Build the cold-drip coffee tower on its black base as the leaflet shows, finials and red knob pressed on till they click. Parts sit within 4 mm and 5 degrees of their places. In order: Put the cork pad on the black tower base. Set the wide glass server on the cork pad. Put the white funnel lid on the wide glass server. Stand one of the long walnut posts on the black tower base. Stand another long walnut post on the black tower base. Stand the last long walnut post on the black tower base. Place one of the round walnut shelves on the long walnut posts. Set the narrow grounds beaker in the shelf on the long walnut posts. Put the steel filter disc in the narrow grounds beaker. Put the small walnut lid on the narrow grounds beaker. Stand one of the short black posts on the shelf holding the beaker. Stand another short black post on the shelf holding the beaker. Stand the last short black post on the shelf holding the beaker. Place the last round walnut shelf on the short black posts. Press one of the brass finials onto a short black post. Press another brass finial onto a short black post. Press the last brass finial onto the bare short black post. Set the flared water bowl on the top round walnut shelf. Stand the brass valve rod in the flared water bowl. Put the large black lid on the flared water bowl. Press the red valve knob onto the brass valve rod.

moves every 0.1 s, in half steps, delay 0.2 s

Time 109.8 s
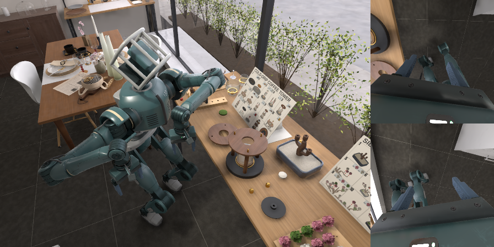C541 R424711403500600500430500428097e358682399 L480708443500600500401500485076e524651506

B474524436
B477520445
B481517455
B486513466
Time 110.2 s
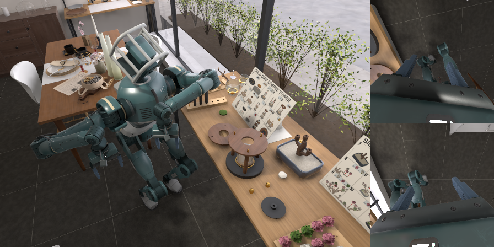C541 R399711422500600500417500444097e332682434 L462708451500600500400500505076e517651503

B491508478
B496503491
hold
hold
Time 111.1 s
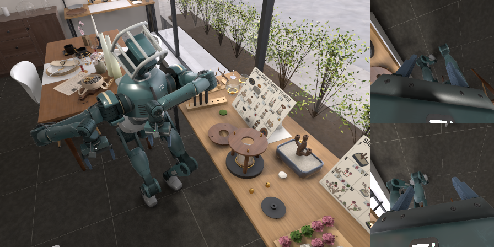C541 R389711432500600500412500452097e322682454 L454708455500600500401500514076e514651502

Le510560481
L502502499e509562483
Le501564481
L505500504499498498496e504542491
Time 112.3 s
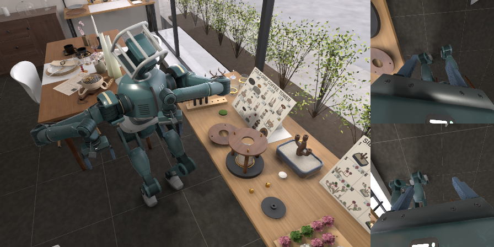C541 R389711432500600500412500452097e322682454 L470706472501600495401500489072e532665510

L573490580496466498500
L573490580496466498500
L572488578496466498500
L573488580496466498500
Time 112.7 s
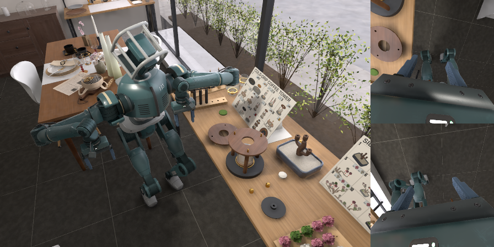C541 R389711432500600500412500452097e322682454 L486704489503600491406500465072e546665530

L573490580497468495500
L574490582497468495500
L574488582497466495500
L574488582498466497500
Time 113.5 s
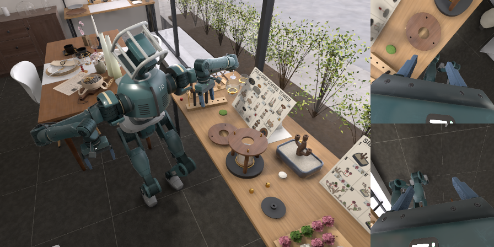C541 R389711432500600500412500452097e322682454 L518699524513598488435500424072e554672583

L537494541500484496500
L517498518502492499500
L510498510500496500500
L510498510500496500500
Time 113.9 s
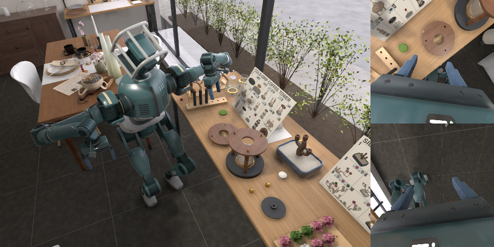C541 R389711432500600500412500452097e322682454 L528697536518598489449500414072e546679603

L510500510499496498500
L510500510499496498500
L510498513501496497500
L510496513501496497500e496502509
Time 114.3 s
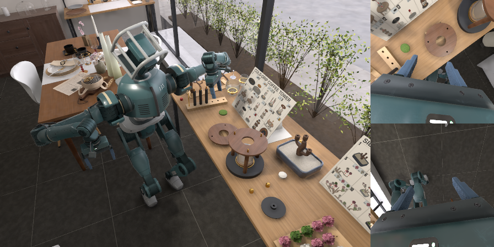C541 R389711432500600500412500452097e322682454 L530697538519598489452500412072e545680606

L510496510502496499500e493500508
L509498511500494500500e493500511
L509500511e491502512
L509498511499496498500
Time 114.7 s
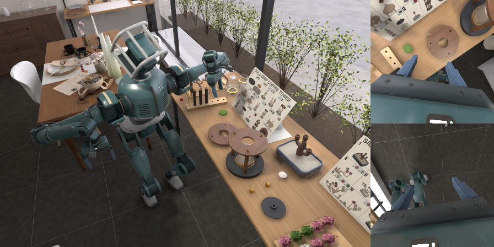C541 R389711432500600500412500452097e322682454 L533696541520597491455501411072e543680608

L510498510501496497500
L509500511502496499500
L512500516500494500500
L529504543499484498500e410446588
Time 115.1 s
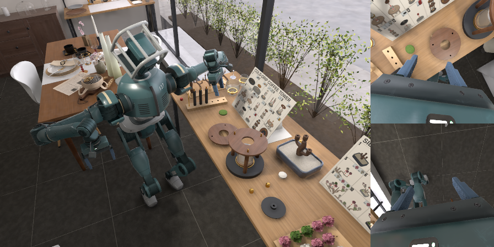C541 R389711432500600500412500452097e322682454 L535696543521597491457501410072e541680611

L546512573497472495500e354422623
L559514602501464490500e327420624
L560516613502462487500
L549526601498466492500
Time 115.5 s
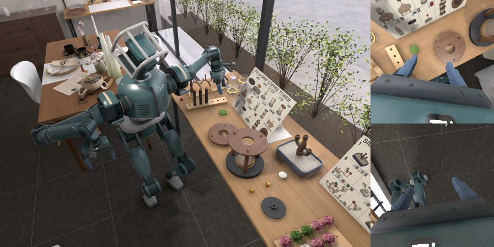C541 R389711432500600500412500452097e322682454 L541699553523597492470499404072e528676624

L547530595497466495500
L547530598499466494500e427526526
L544530597500466493500e441528518
L546530596500466493500e450522513
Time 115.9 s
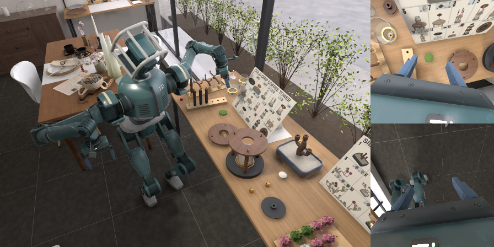C541 R389711432500600500412500452097e322682454 L552704576530596499497500400072e500670638

L546530596501466495500
L545530599501466495500
L545532599501466495500
L546532596500466493500
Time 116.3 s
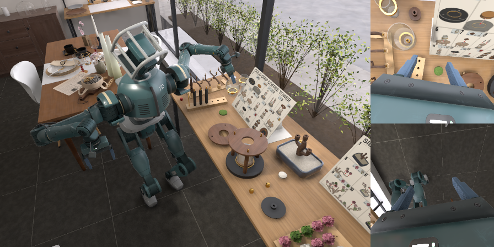C541 R389711432500600500412500452097e322682454 L562710597533594508522500402072e488674641

L546532596501466495500e497510502
L544532597503466494500e507516500
L546532596503466494500
L545532594501466495500
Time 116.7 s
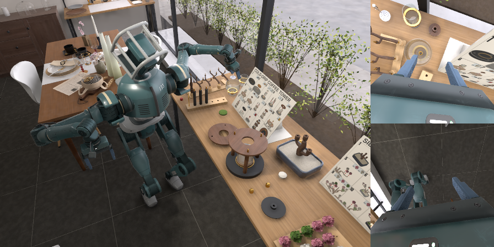C541 R389711432500600500412500452097e322682454 L572717619534592517546500411072e485675641

L543532595504466495500
L544532597504468495500
L545534594504468495500
L543532591504468495500
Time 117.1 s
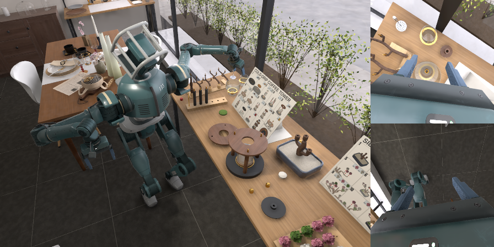C541 R389711432500600500412500452097e322682454 L581723640532590529566500425072e489676641

L539530584504470495500
L529524562502478496500
L519516537502486499500
L509510516
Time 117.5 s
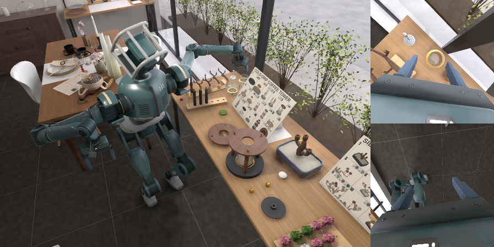C541 R389711432500600500412500452097e322682454 L590729659527589538581500442072e498677639

L504506502
L502502499500498500500
hold
hold
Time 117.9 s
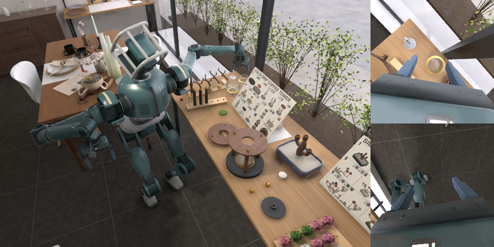C541 R389711432500600500412500452097e322682454 L591730663526588539584500445072e501678638

hold
L508502491
L515502482
L519502480
L518502483
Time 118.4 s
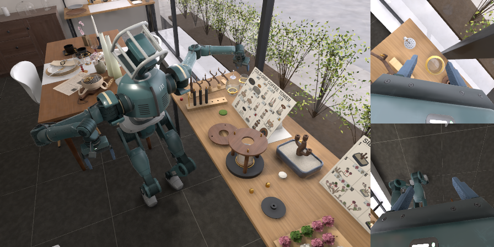C541 R389711432500600500412500452097e322682454 L592730662525588539584500446072e502678638

L512502489
hold
hold
hold
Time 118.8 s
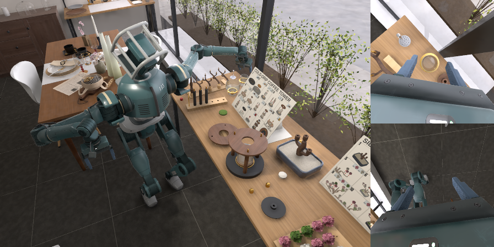C541 R389711432500600500412500452097e322682454 L596731658525588539584500446072e506678637

hold
L500506500
L499516498
L499530498
L498542501
L500548500
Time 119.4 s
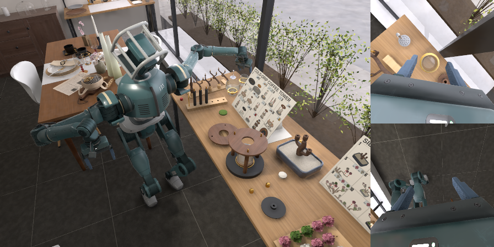C541 R389711432500600500412500452097e322682454 L596732658525588540584500446072e506678637

L500550500e504522500
L500546500
L500538500
L500524500
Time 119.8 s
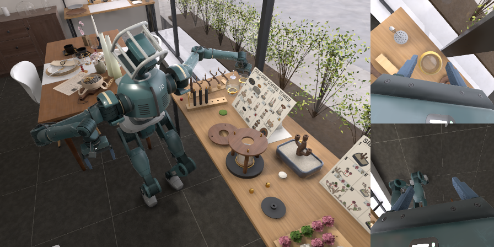C541 R389711432500600500412500452097e322682454 L595742658525588540584500446072e506681637

L500512500
hold
hold
hold
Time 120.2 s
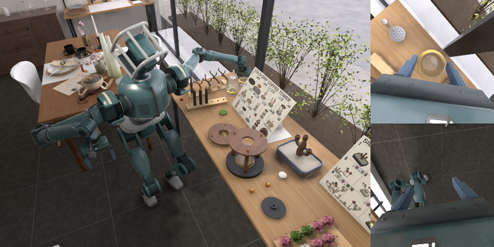C541 R389711432500600500412500452097e322682454 L595748658525588540584500446072e507683637

L500500500500500500481
hold
hold
hold
hold
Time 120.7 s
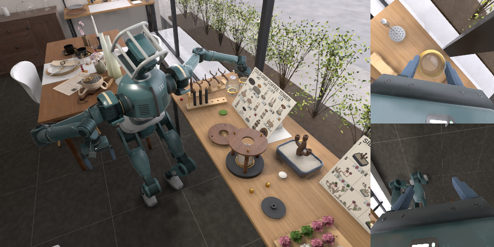C541 R389711432500600500412500452097e322682454 L595748658525588540584500446058e507683637

hold
L500500500500500500493
L500500500500500500504
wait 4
L500494500
L499482498
L498460492500502500500
L497442486500506500500
L494424469500510500500e481482506
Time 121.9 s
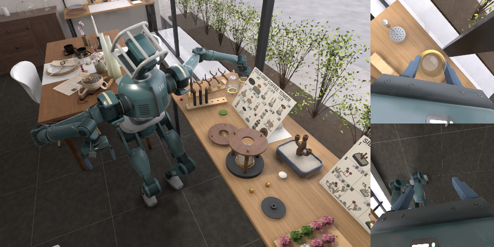C541 R389711432500600500412500452097e322682454 L595747658525588540584500446058e507682637

L492414454500512500500
L492410445502516499500
L491410440500516500500
L490408439500516500500e493480500
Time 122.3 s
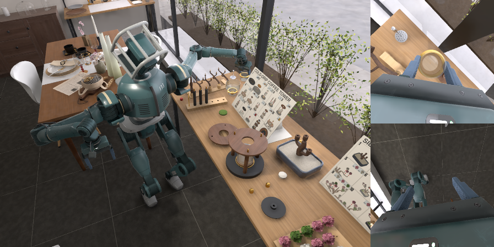C541 R389711432500600500412500452097e322682454 L594731652528588538580500440058e503678638

L490410439500518500500e499486498
L490410439500518500500
L490408439500518500500
L490410439500518500500
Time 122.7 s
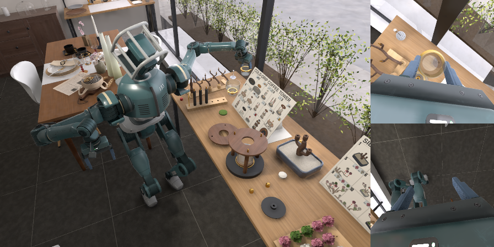C541 R389711432500600500412500452097e322682454 L592711639533588534572500430058e501673638

L491412436500516500500e522484490
L491424432500516500500e525486488
L490438425500518500500e517468486
L486460411500518500500e514464485
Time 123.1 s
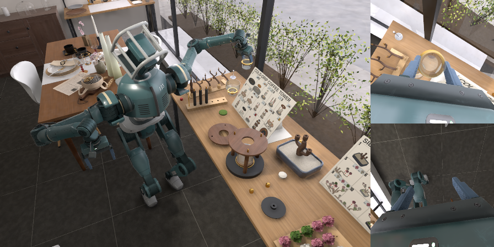C541 R389711432500600500412500452097e322682454 L590692625537588529562500422058e503668636

L483480402500518500500e517472486
L483494394500518500500e516470484
L482500393500518500500e523472480
L481500391500518500500e527470475
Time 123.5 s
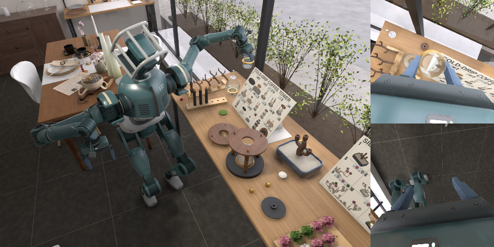C541 R389711432500600500412500452097e322682454 L587682606541588524551500414058e507662633

L481500391500518500500e532468470
L480502389500518500500
L482502388498518501500e547480462
L483500390498518501500e543470455
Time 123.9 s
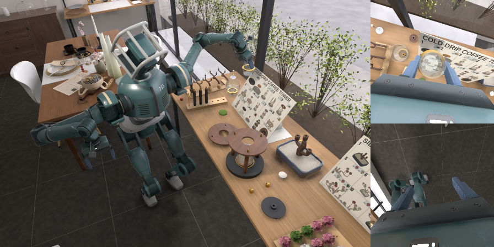C541 R389711432500600500412500452097e322682454 L583682583543588519539501408058e513655628

L480500389499518498500
L479500387499518498500
L482500388498518501500
L482500388498518501500
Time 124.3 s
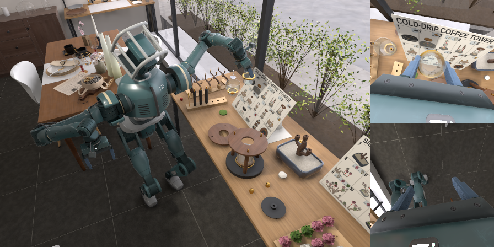C541 R389711432500600500412500452097e322682454 L579682559545588514527501404058e523649618

L480500389499520498500
L479500387499520498500
L479500387498518501500
L479500387498518501500e510460413
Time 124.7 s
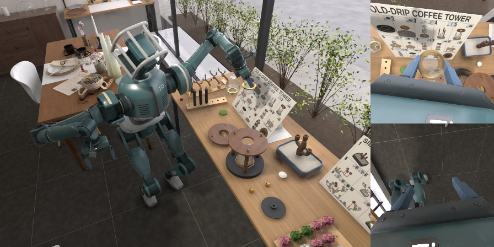C541 R389711432500600500412500452097e322682454 L575682535547588508514501401058e531641603

L479502387498518501500
L479508387497516499500e510478409
L479512390497514499500e522500409
L480522392497510499500e532520406
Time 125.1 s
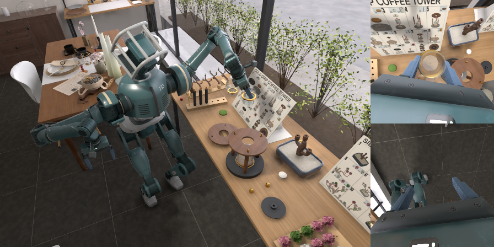C541 R389711432500600500412500452097e322682454 L570683511546589502502501400058e533631584

L482532395e531530402
L481536398e526536400
L479536399e519540400
L482536404e505534407
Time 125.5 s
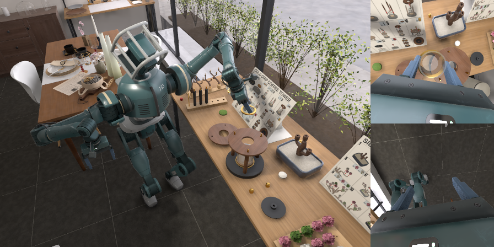C541 R389711432500600500412500452097e322682454 L566687488547588498495501400058e539634563

L484532412498502501500e509548414
L486522432e520568434
L492516454e523576452
L498508476e517556474
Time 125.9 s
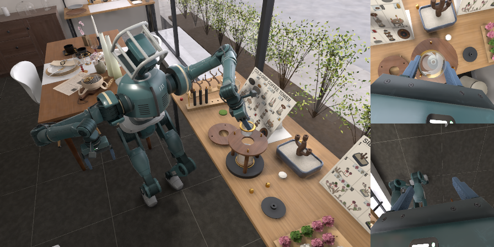C541 R389711432500600500412500452097e322682454 L562695468546589498495501400058e542643543

hold
hold
hold
hold
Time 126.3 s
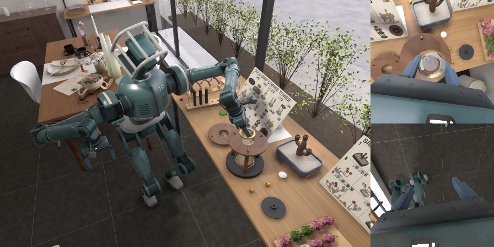C541 R389711432500600500412500452097e322682454 L562697462547588498495500400058e546654536

L502504503
L507510508e501494511
L511518512e501488518
L512522514e501488518
